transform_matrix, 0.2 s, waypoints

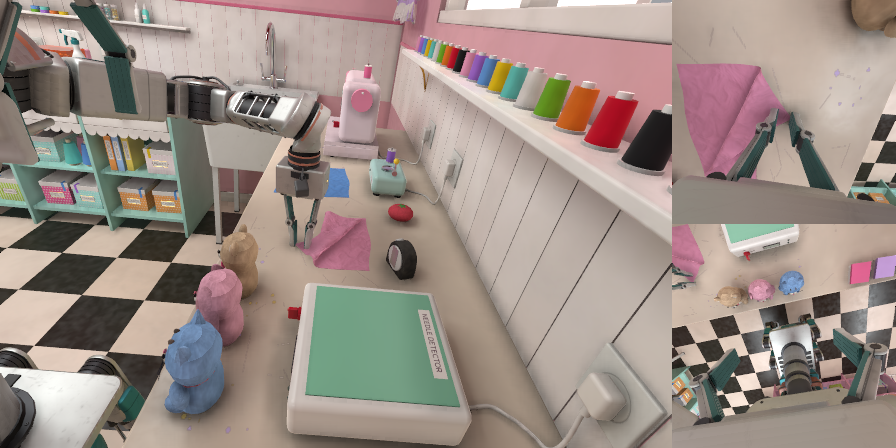R 418 -6 1176, 0 0 -100, 0 -100 0, 144. L 601 317 859, 0 0 -100, -99 15 0, 21. Camera 656 -328 1296, 3 85 -52, 100 3 9
right matrix: 1.000 0.000 -0.001 0.418 0.000 -1.000 0.001 -0.006 -0.001 -0.001 -1.000 1.176; gripper: 0.144
left matrix: -0.146 -0.989 0.005 0.601 -0.989 0.146 0.002 0.317 -0.003 -0.004 -1.000 0.859; gripper: 0.021

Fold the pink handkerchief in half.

right matrix: 1.000 0.000 -0.002 0.419 0.000 -1.000 0.001 -0.006 -0.002 -0.001 -1.000 1.176
left matrix: -0.146 -0.989 -0.003 0.604 -0.989 0.146 -0.001 0.316 0.001 0.003 -1.000 0.855; gripper: 0.011
